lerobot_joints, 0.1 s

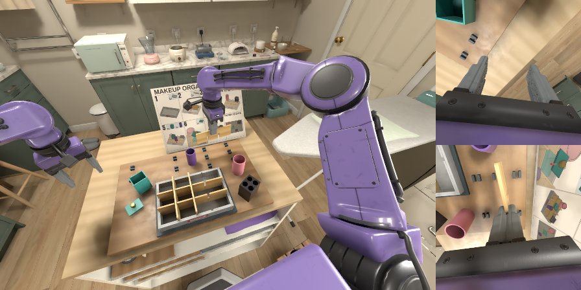R joints 132 18 33 74 -14 -84 139, 598 -196 159, 1 0 -100, 100 3 1, 4. L joints 137 38 39 92 -27 -89 82, 539 252 167, 0 0 -100, -38 92 0, 66. Torso joints 698. Base. Camera 125 -30 586, 65 -26 -71, -37 -93 0
{"right_j1.pos": 131.8, "right_j2.pos": 18.1, "right_j3.pos": 33.0, "right_j4.pos": 73.9, "right_j5.pos": -13.6, "right_j6.pos": -84.2, "right_j7.pos": 138.6, "right_grip.pos": 4, "left_j1.pos": 137.3, "left_j2.pos": 37.9, "left_j3.pos": 39.5, "left_j4.pos": 92.1, "left_j5.pos": -27.4, "left_j6.pos": -89.4, "left_j7.pos": 81.7, "left_grip.pos": 70, "t1.pos": 698.0, "forward.pos": 0.0, "left.pos": 0.0, "turn_left.pos": 0.0}

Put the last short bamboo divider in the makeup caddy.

{"right_j1.pos": 137.3, "right_j2.pos": 23.9, "right_j3.pos": 39.4, "right_j4.pos": 89.0, "right_j5.pos": -19.9, "right_j6.pos": -84.6, "right_j7.pos": 123.8, "right_grip.pos": 0, "left_j1.pos": 137.3, "left_j2.pos": 37.8, "left_j3.pos": 39.5, "left_j4.pos": 92.1, "left_j5.pos": -27.6, "left_j6.pos": -89.3, "left_j7.pos": 81.7, "left_grip.pos": 70, "t1.pos": 698.5, "forward.pos": 0.2, "left.pos": 0.0, "turn_left.pos": 0.0}
